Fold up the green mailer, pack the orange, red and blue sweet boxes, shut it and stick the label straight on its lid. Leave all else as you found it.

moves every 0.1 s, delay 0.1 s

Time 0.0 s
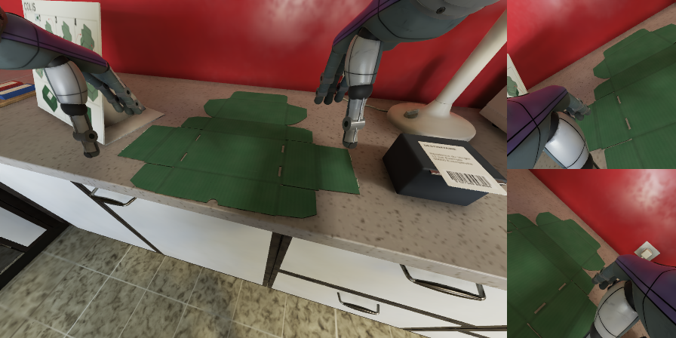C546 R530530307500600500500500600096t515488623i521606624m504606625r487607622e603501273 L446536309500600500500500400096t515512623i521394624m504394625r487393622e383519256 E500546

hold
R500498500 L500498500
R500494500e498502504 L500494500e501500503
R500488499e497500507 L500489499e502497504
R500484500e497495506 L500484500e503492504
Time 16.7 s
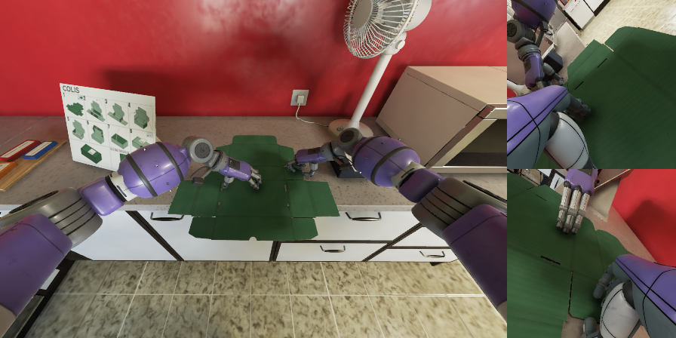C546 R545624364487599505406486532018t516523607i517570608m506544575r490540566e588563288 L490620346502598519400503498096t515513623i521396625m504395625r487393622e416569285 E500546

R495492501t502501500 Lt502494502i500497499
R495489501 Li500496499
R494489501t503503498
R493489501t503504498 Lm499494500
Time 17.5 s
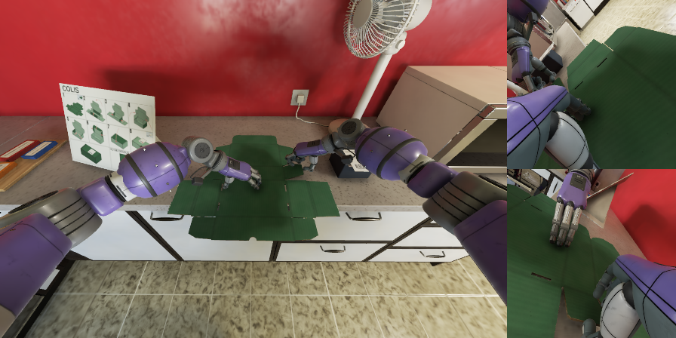C546 R543616364487599505406486531019t516523606i517570608m506544575r490540566e591560288 L490620345502598519400502498096t515512623i521394624m504393625r487393622e416568285 E500546

R517508502t501502499
R513517501t498499501
R507521501t498498501 L499513499m501497500
R503520502 Li501499500
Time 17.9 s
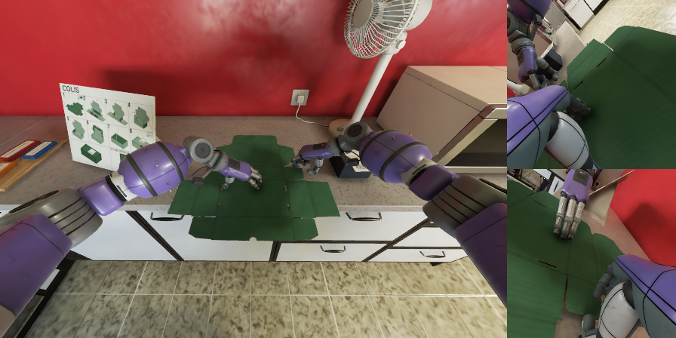C546 R549620364486599505406486531016t518526606i517570608m506544575r490540566e591561287 L490620345501598519400502498096t515512623i521393624m503391625r487393622e416568285 E500546

R496513502 Lm501498501
R489505501 Li501500500m501499501
R486500501 Lm501500501
R486498502 Li500501500m502500501
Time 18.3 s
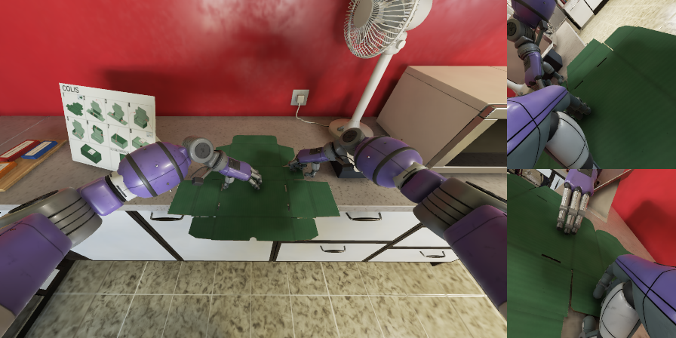C546 R546624364486599505406486532017t517525606i517570608m506544575r490540566e589564287 L490620345501598519400502498096t515512623i521393624m503391625r487393622e416568285 E500546

R487489502 Lm502501501
R485479501t500501500
R480475501e504488504
R474476502t501504498 Li500501501m502501501
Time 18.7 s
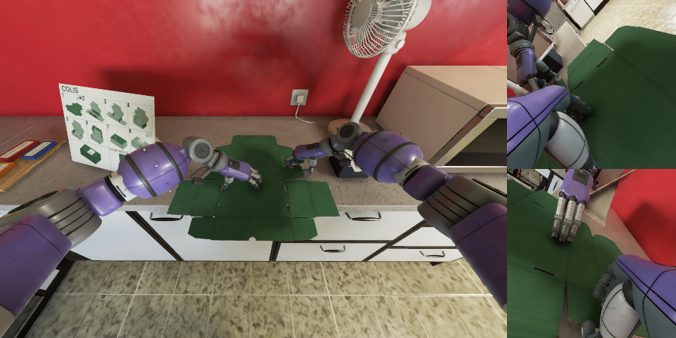C546 R541616364487599505406486532021t515521608i517570608m506544575r490540566e590561288 L490620345502598519400502497096t515513623i521394624m503392625r487393622e415568285 E500546

R470481501500499502500t503505497
R467488501500500504500t503506498
R465496501501500506500t503505499 Lt502493502m502502501
R469498502503500509500 Lm502503501
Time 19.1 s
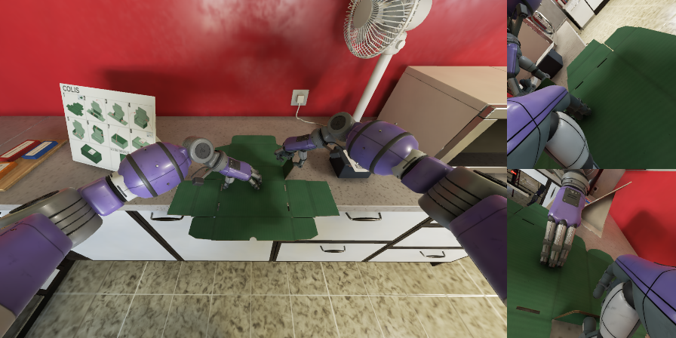C546 R529609364483598506407482531016t518525605i517570608m506544575r490540566e589560289 L490620345501598519400502497096t515513623i521394624m504391625r487393622e416568285 E500546

R472505501504500510500t500502500
R474511501503500511500 Lt502493502m502504501
R478516501503500510500t500500501
R484520501503500508500 Lt502492502m502505501
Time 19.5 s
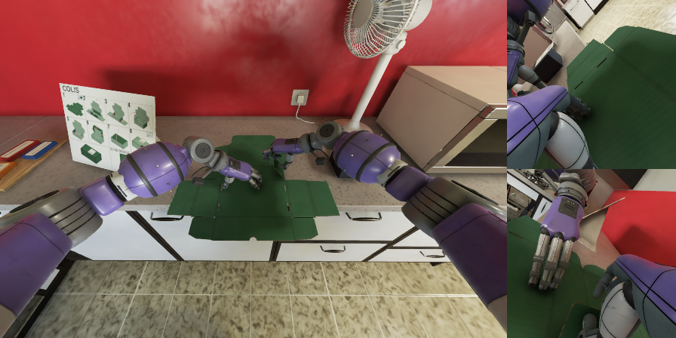C546 R517613364468594511411466530015t518527605i517570608m506544575r490540566e584567288 L490620345501598519400502497096t515513623i521394624m504391625r487393622e416568285 E500546

R489520501503500507500t500499501 Lm502505502
R492517501502500506500t499498501 Lm503506502
R497503501e500501500 Lt501491503
R502488502499500499500t499498501e509490503 Lt501490503
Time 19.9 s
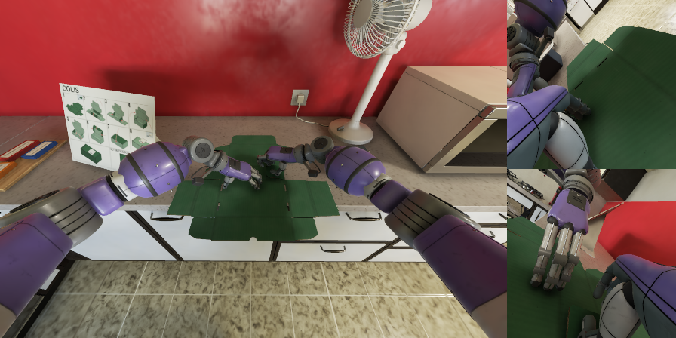C546 R513619364460591513414458529016t517525606i517570608m506544575r490540566e580572287 L490620345501598519400502497096t516514622i521394624m504392625r487393622e416568285 E500546

R506474502498500496500e514483504 Lm503507502
R508468501498500494500t500499500e516479504 Lt501490503
R517466501498500494500e518477502 Lt501489503i499500500
R526471500498500494500e518478500 Lm502508502
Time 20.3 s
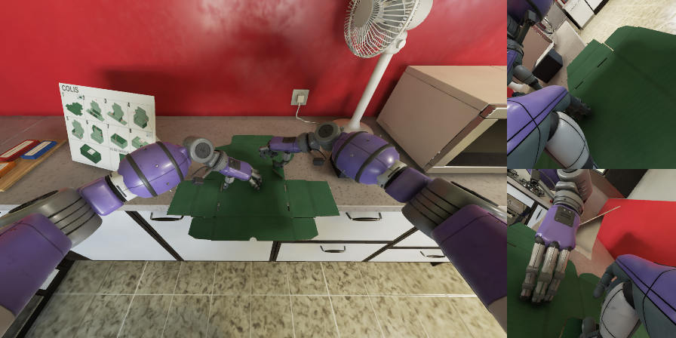C546 R516607364466593512411464529017t517524607i517570608m506544575r490540566e585565288 L490620345501598519400502497096t515513623i521394624m504392625r487393622e416568285 E500546

R534477501498500495500
R535484501497500495500 Lm503509502
R529491501498500496500
R522493502499500497500 Lt501489503m503510502
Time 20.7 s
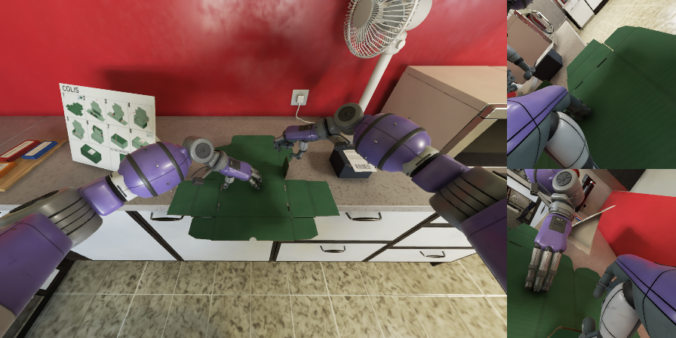C546 R531597364474596509409473531018t517524607i517570608m506544575r490540566e594557287 L490620345501598519400502497096t515513623i521394624m504392625r487393622e416568285 E500546

R512497501
Lt501488503
R500501501 Lm503511503
hold
hold
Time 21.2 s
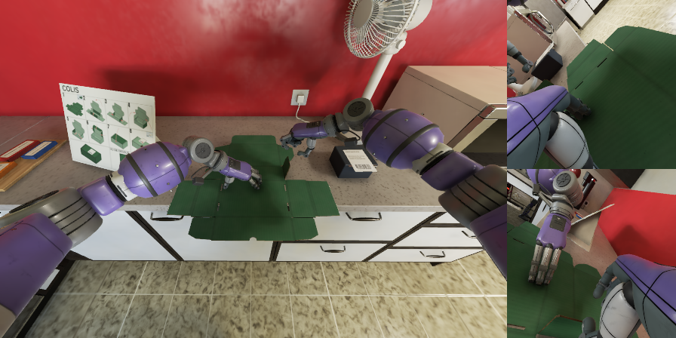C546 R535596364476597509408474531018t517524607i517570608m506544575r490540566e595556287 L490620345501598519400502497096t515513623i521394624m504392625r487393622e416568285 E500546

Lt501487503i501500500m503512502
R500502501
R499502501
R499502501 Li500499500m503513502
hold
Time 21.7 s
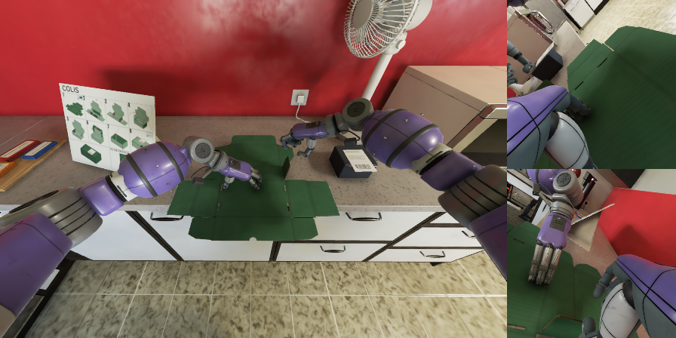C546 R534596364476597509408474531018t517524607i517570608m506544575r490540566e595556287 L490620345501598519400502497096t515513623i521395624m504392625r487393622e416568285 E500546

hold
Lt501487503
Lt501488503m503513502
Lm503514502
Lt501489503
hold
Lt500490502
Lm503514502
Lt500491502
Lt500491502i500499499
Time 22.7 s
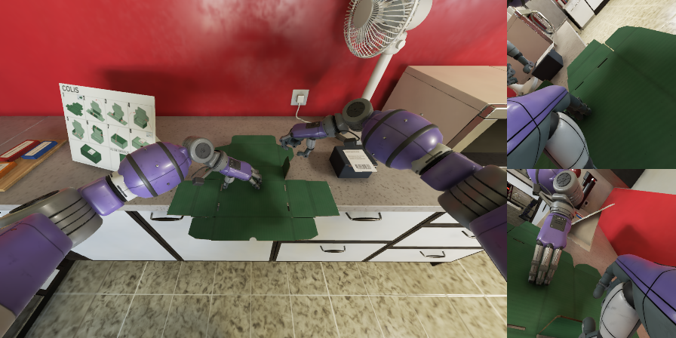C546 R534597364476597509408474531018t517524607i517570608m506544575r490540566e595556287 L490620345502598519400502497096t515514622i521394624m504393625r487393622e416568285 E500546

Lt500492502m503515502
Lt500494501
Li499501500
Li499503501
Li500502501m502515502
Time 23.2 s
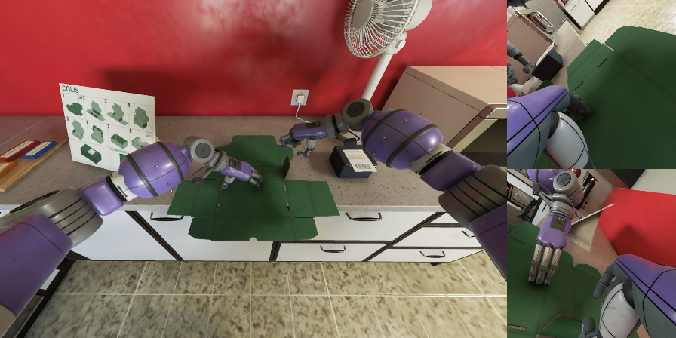C546 R534597364476597509408474531018t517524607i517570608m506544575r490540566e595556287 L490620345501598519400502497096t515514622i520395624m504393625r487393622e416568285 E500546

Li500503502
Li500502501
Li501500500
Lm503515502
Li501499500
hold
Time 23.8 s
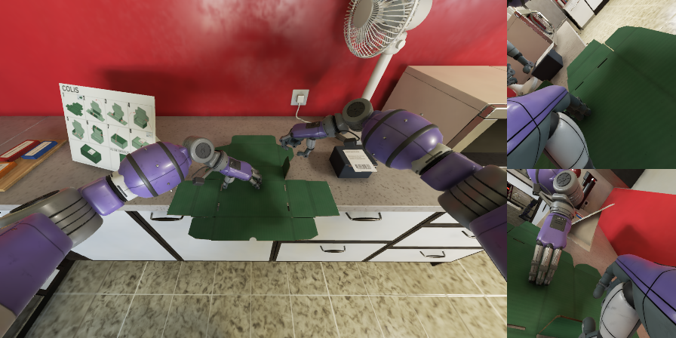C546 R534597364476597509408474531018t517524607i517570608m506544575r490540566e595556287 L490620345501598519400502497096t515514622i521395624m504393625r487393622e416568285 E500546

Li501499499m502516502
hold
hold
hold
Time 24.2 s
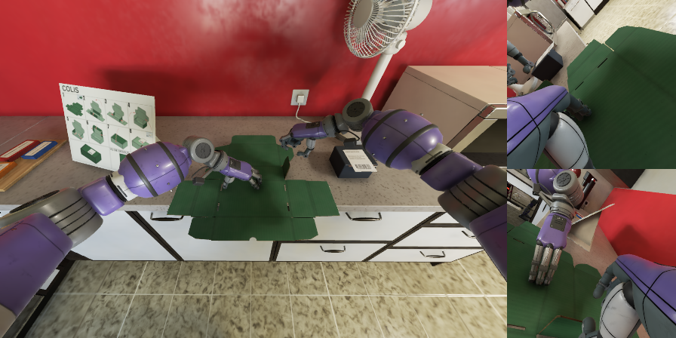C546 R534597364476597509408474531018t517524607i517570608m506544575r490540566e595556287 L490620345502598519400502497096t515514622i521396625m504394625r487393622e416568285 E500546

hold
Li501496498
hold
hold
Li501495498
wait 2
Li501495498m502514502
hold
Li501495498
Li501495498
R500501500
R500503490500502500500
R500505479500504501500
R500508465501506502500e531502470
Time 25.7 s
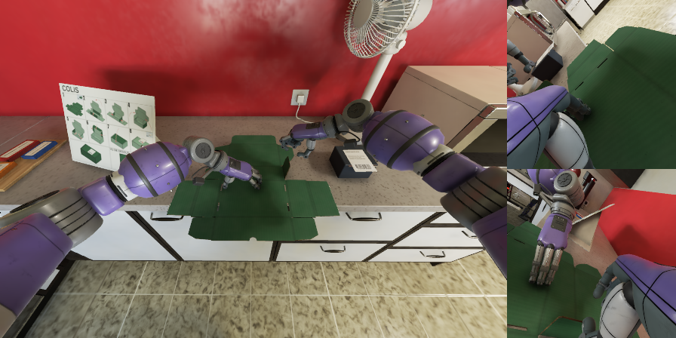C546 R534597360476597509409474533018t517524607i517570608m506544575r490540566e599557282 L491620345502598519400502497096t515513622i522393624m504394625r487393622e416568285 E500546

R499509455501507502500e535498462 Li500497499
R499510450500508503500e534496459
R499510447500508503500e531492458 Li500498499
R499512446501508503500 Lt501494501i500502501
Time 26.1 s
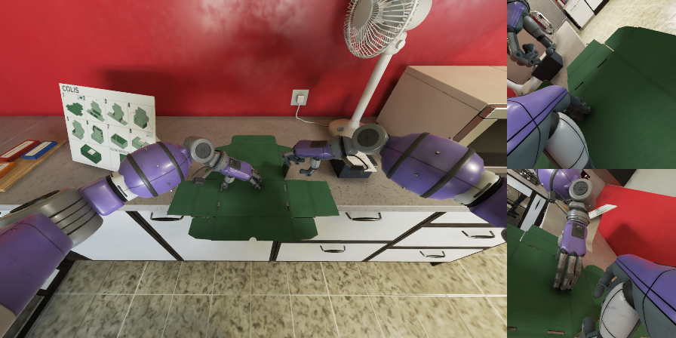C546 R534601341474596514414471543018t517524607i517570608m506544575r490540566e614555265 L490620345502598519400502497096t515514622i522391623m504394625r487393622e416568285 E500546

R497510448501508503500
R492513448500508504500 Li499503501
R486513452499508505500e509505470
R476516459498508506500e500523476
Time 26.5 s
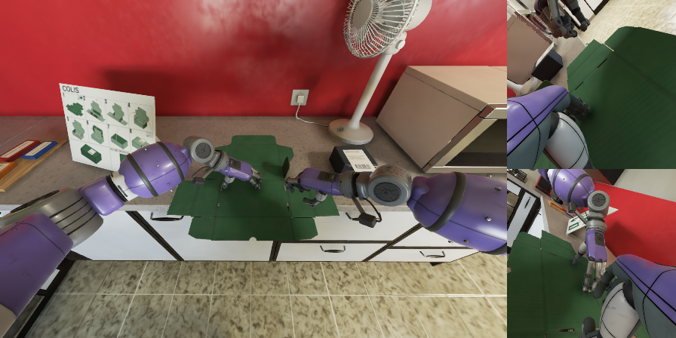C546 R533605321472594519421467551018t517524607i517570608m506544575r490540566e621552253 L490620345501598519400502497096t515513622i521393624m504394625r487393622e416568285 E500546

R466519467498508507500 Lm502513502
R460520473498508509500
R459521475498508509500 Li500501501m502513503
R462524478498508509500
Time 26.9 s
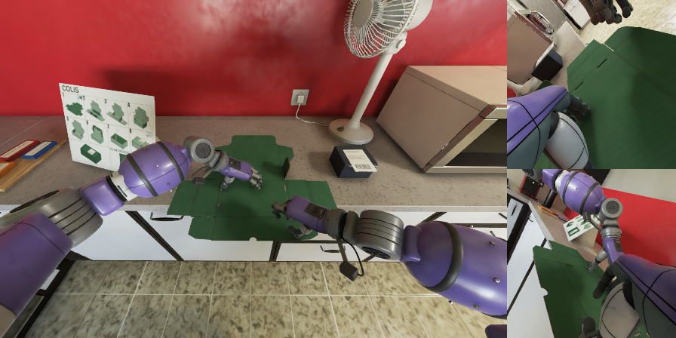C546 R519612304464591520432460561018t517524607i517570608m506544575r490540566e617567243 L490620345501598519400502498096t515513622i521394624m504394625r487393622e416568285 E500546

R467527484499507508500 Lt502495501
R480527496500505505500 Li501501500
R493525509501502503500 Li501500500
R499515518
